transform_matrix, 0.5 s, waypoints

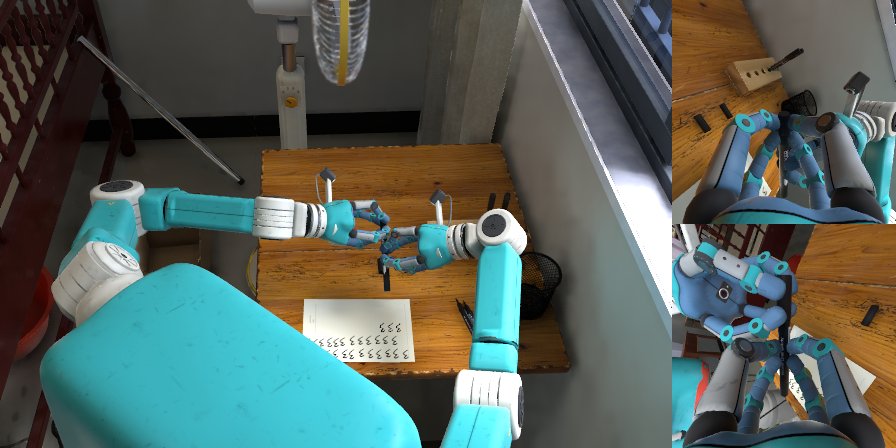R 499 94 816, -35 80 -49, 1 -52 -86, 11, tips 0 -12 122, 12 0 121, 0 13 122, -12 0 122. L 528 133 840, 76 -53 -37, 43 -3 90, 13, tips 0 13 121, 13 0 122, 0 -13 121, -13 0 121. Base. Camera -204 -346 1773, 53 43 -73, 62 -78 0
right matrix: 0.937 0.013 -0.350 0.499 0.306 -0.518 0.799 0.094 -0.172 -0.855 -0.489 0.816; gripper: 0.011; thumb: 0.000 -0.012 0.122; index: 0.012 0.000 0.121; middle: 0.000 0.013 0.122; ring: -0.012 0.000 0.122
left matrix: 0.489 0.425 0.761 0.528 0.848 -0.026 -0.530 0.133 -0.206 0.905 -0.373 0.840; gripper: 0.013; thumb: 0.000 0.013 0.121; index: 0.013 0.000 0.122; middle: 0.000 -0.013 0.121; ring: -0.013 0.000 0.121
base: 0.000 0.000 0.000

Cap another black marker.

right matrix: 0.939 0.016 -0.343 0.488 0.303 -0.512 0.804 0.086 -0.163 -0.859 -0.486 0.809; gripper: 0.000; thumb: 0.000 0.009 0.108; index: -0.017 0.000 0.099; middle: 0.000 -0.018 0.098; ring: 0.018 0.000 0.098
left matrix: 0.496 0.434 0.752 0.523 0.841 -0.027 -0.540 0.128 -0.214 0.901 -0.378 0.837; gripper: 0.001; thumb: 0.000 -0.008 0.107; index: -0.018 0.001 0.098; middle: 0.000 0.015 0.100; ring: 0.016 0.001 0.100
